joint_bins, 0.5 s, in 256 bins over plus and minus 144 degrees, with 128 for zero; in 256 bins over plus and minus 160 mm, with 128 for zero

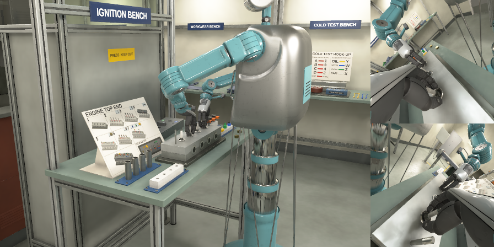R joints 50 42 -77 98 84 -51 -49, 367 -109 105, 0 -1 -100, -6 100 -1, 23, tips 15 28 124, 24 66 125, 7 66 125. L joints 64 37 -97 100 80 -38 -31, 363 64 107, 0 1 -100, -3 100 1, 23, tips 15 -28 125, 24 -65 125, 6 -66 126. Torso joints 451. Base. Camera -394 1513 572, 46 -85 -25, -88 -48 0

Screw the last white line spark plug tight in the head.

135 114 125 110 139 102 86 60 128 128 128 128 128 128 128 128 128 105 126 148 141 76 106 188 61 128 128 128 128 128 128 128 128 128 127 128 128 128
